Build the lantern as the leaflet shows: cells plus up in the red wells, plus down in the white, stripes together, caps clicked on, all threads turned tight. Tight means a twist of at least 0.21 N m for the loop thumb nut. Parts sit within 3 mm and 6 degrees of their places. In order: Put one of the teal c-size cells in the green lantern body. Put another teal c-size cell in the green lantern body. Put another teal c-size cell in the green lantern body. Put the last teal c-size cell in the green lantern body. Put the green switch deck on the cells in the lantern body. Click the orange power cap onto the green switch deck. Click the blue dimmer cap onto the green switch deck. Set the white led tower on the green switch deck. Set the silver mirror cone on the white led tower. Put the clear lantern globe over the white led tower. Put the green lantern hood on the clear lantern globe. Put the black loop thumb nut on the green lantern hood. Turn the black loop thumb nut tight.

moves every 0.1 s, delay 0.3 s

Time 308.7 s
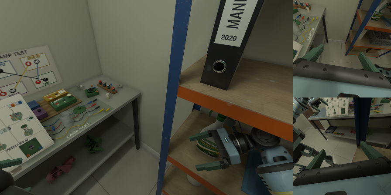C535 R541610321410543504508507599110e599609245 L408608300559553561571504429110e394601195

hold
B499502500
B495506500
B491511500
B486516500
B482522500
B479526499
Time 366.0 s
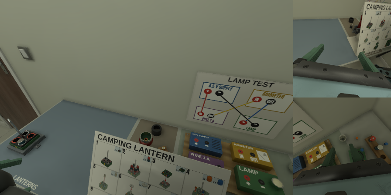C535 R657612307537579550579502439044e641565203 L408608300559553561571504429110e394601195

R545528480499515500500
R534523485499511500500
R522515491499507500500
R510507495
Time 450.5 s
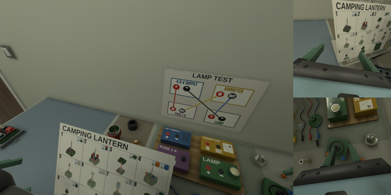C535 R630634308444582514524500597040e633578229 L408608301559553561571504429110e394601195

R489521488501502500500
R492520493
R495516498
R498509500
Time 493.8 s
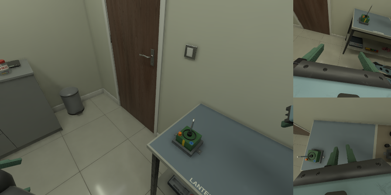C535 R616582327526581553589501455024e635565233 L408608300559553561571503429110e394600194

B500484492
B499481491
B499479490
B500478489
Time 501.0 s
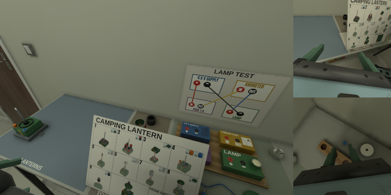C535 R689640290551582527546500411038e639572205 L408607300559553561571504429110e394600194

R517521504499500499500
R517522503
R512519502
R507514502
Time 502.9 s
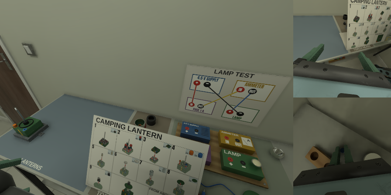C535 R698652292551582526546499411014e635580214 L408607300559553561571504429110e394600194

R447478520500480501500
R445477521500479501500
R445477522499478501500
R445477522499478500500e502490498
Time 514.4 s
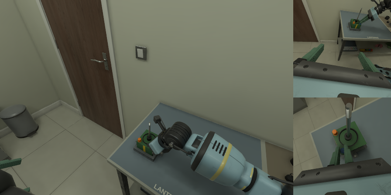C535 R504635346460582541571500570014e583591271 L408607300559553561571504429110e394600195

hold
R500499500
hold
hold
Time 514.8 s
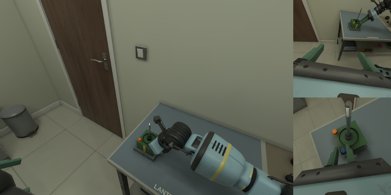C535 R503635346460582541571500570024e582592270 L408607300559553561571503429110e394600194

hold
R504489496
R510478492500501500500
R526474488501506500500
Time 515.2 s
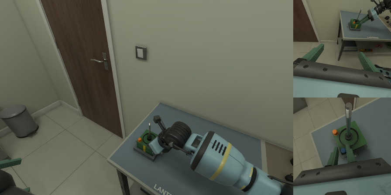C535 R503635346460582541571500570024e582591271 L408607300559553561571504429110e394600194

R542477485501512500500
R553480486500517500500
R557482489500520500500
R558482490501520500500
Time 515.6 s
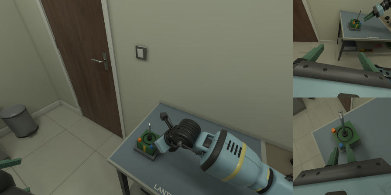C535 R512626342462582544576499565024e590590269 L408607300559553561571503429110e394600194

R559482490501521500500
R560482490500521500500
R560482490500521500500e529489477
R559482489501521499500e527487477
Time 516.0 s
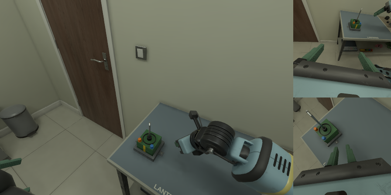C535 R537618337477581554591499541024e606588259 L408607300559553561571504429110e394600194

R559482489501521499500
R559482489501521500500
R559482488500521500500
R560482488500521500500
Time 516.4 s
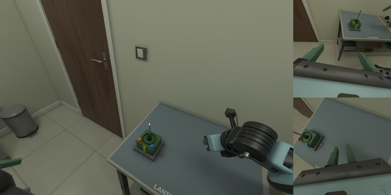C535 R563610332495580559599499510024e619584249 L408607300559553561571504429110e394600194

R559482488501521499500
R559482488501521499500
R559481488501520500500
R559482487501520500500e513483481
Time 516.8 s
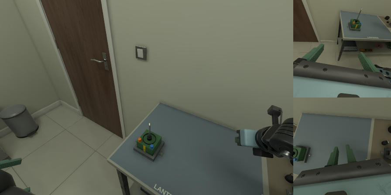C535 R589602327514580559598499478024e628579238 L408608300559553561571504429110e394600195

R558482486501521500500
R556482487500520500500
R552483488500519499500
R540488490500515499500
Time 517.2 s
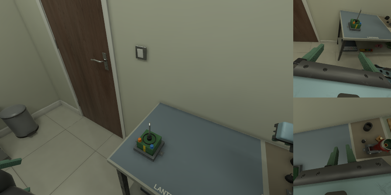C535 R615594322531579553586500449024e634573229 L408607300559553561571504429110e394600194

R526492494501509500500
R513496497500504500500
hold
hold
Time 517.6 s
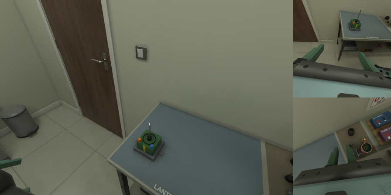C535 R635587317544579544571500429024e637568224 L408607300559553561571504429110e394600194

hold
hold
B500499499
B501496496
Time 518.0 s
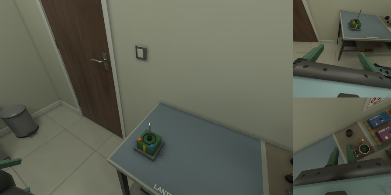C535 R637587317544579543569500428024e637567224 L408607300559553561571504429110e394600194

B502492492
B503488488
B503484485
R501500500 B504480481
B505476478
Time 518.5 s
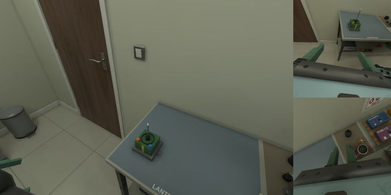C535 R637587317545579543569500428024e638567224 L408608300559553561570503429110e394600194

B505473474
B505471472
B506469469
B507466467
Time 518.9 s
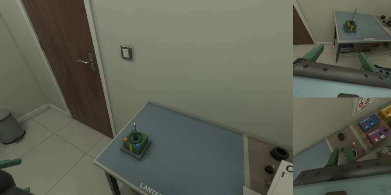C535 R637586317545579543569500428024e638567224 L408608300559553561570503429110e394600195

B507464466
B507463465
B507463464
B507462463
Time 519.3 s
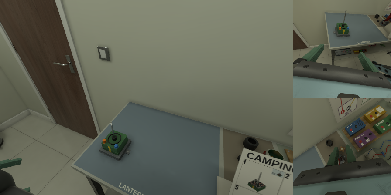C535 R637587317545579543569500428024e638567224 L408608300559553561570503429110e394600195

B507462463
B507463464
B507464466
B506466467
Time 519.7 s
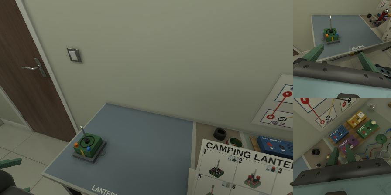C535 R637587317544579543569500428024e637567224 L408608300559553561571503429110e394600194

B506468469
B506470471
B505473474
B505476477
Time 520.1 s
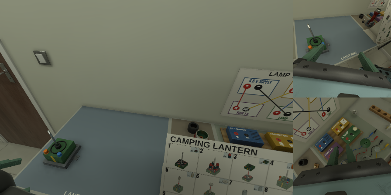C535 R637587317544579543569500428024e637567224 L408607300559553561571504429110e393600194

B504480480
B503484484
B503487488
B502491492
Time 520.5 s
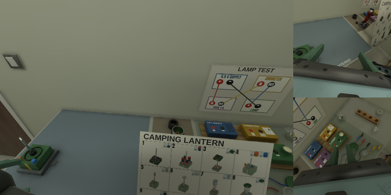C535 R637587317544579543569500428024e637567224 L407607300559553561571504429110e393600194

B501496495
hold
hold
hold
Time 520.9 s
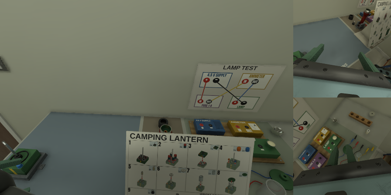C535 R637587317544579543569500428024e637567224 L407607300559553561571504429110e393600194

hold
hold
R509508497500500500522
R520517494
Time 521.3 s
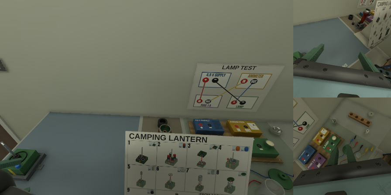C535 R637587317545579543569500428024e638567224 L408608300559553561571503429110e394600194

R532527490
R539533488
R542536487
R543536487
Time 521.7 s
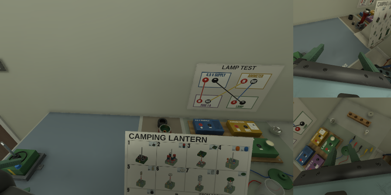C535 R641590315545579543569500428044e638568220 L408608300559553561571503429110e394600194

R543536487
R543536487
R543537487
R543536487
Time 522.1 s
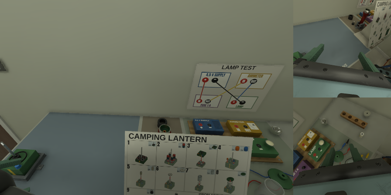C535 R659606310544579543569500428046e639568210 L408607300559553561571504429110e394600194

R541535487
R537533488
R528525491
R518516495
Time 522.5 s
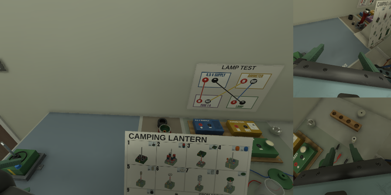C535 R678622305544579543569500428046e639570206 L408607300559553561571504429110e394600194

R509508498
hold
R500500500
hold
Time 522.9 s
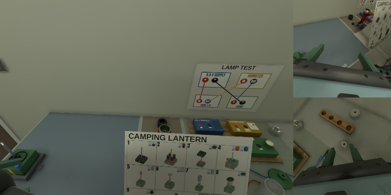C535 R691633301544579543569500428046e638574208 L408607300559553561571504429110e394600194

R501501500
R504509504500501499500
R507519507
R509525509
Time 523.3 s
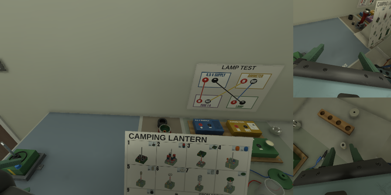C535 R692634301544579543569500428046e638574208 L408607300559553561571504429110e394600194

R510525508
R507522506
R504516503
R502508501
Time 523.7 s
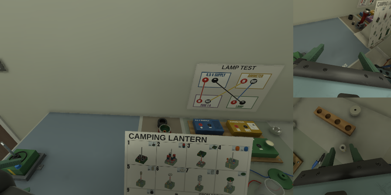C535 R695642304545579542569500427046e636578213 L408607300559553561571504429110e394600194

hold
hold
R500500500500501500465
hold
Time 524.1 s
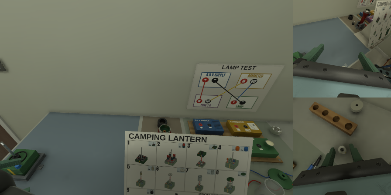C535 R697648305545578542569500427046e633582219 L408607300559553561571504429110e394600194

hold
hold
hold
hold
hold
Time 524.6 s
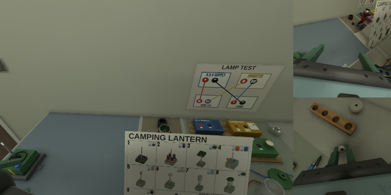C535 R697648305546578542568500427021e633582219 L408607300559553561571504429110e394600194

hold
R497488502500499500500
R491478506500498500500e507487492
R475477516500494500500
R458482526500490500500
R449483532500488500500
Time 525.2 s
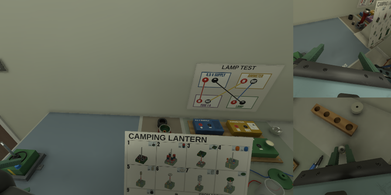C535 R696644306546578543569500427020e634581218 L408607300559553561571504429110e394600194

R448483533500488500500
R448483533500488501500
R448483533500488501500
R448483532500488500500
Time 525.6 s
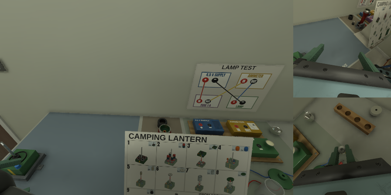C535 R678636317539578549579499438020e635578217 L408607300559553561571504429110e394600194

R447484532500488500500
R448483532500488500500
R448483533500488500500
R448483532500489500500e489498528
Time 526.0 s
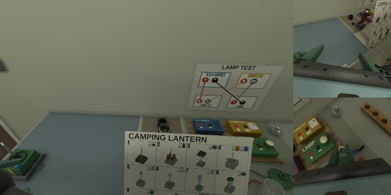C535 R654628331529578555589499453020e634579223 L408607300559553561571504429110e394600194

R447483531500488501500e488497530
R447482530500488501500e486498530
R446485527499488500500e485499529
R445482524500488500500
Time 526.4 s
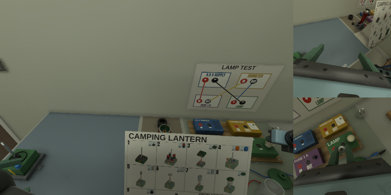C535 R631621345519578560595499470020e630580234 L408608300559553561571504429110e394600195

R443483521500488500500
R442482518500488500500
R441483515500489500500
R441483514500489500500
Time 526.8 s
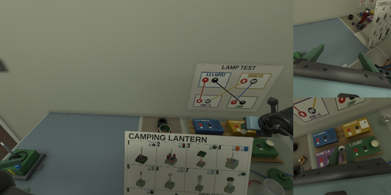C535 R607613356508578562599500488020e623579247 L408607300559553561571503429110e394600194

R440483514500488501500
R440483514500488501500
R441483513500488500500
R441482513500488500500
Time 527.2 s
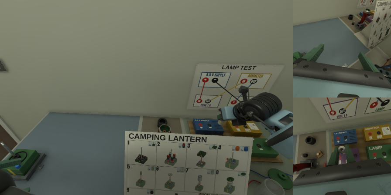C535 R581605363497578562600499506020e615577258 L408607300559553561571504429110e394600194

R440483513500488500500
R440483513500488500500
R441483513500489500500
R443483513500489500500
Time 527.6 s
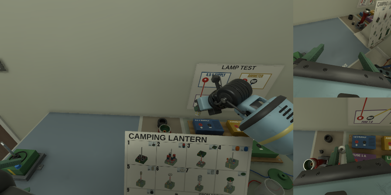C535 R554598369485579560597500524020e603574269 L408607300559553561571504429110e394600194

R446484512501489500500
R459487509501492500500
R473492505500495501500
R488496502500497501500
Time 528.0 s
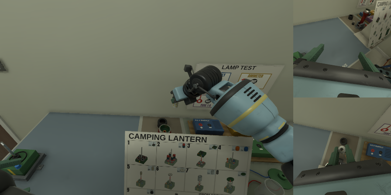C535 R529590374475579556591499541020e586568280 L408607300559553561571504429110e394600194

R497499501
hold
R500500500
hold
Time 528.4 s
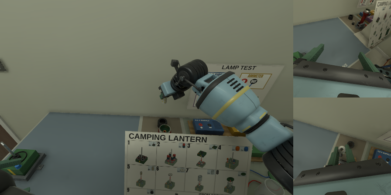C535 R519587376471578555588500547020e576563283 L408607300559553561571504429110e394600194

hold
B500501502
B499505508
B498510517
B497514526
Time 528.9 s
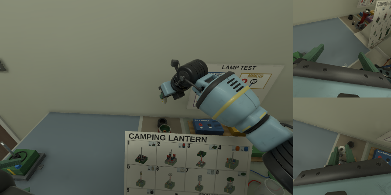C535 R519587376471578555588500547020e576563283 L408607300559553561571504429110e394600194

R497500500500500499500 B496518535
B495523542
B494526549
B493529555
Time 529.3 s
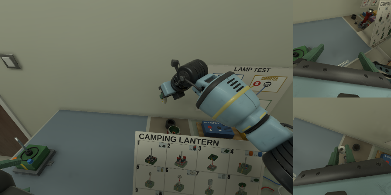C535 R518587376471578555588500547020e578563282 L408607300559553561571504429110e394600196

B492532560
B492534563
B492535566
B491536568
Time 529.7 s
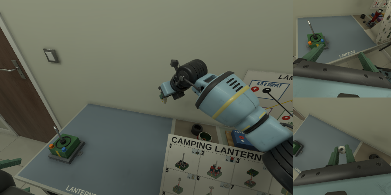C535 R518588376471579555588499547020e579563281 L407607300559553561571504429110e395600196

B491536569
B491535568
R500499499 B491534565
B492533561
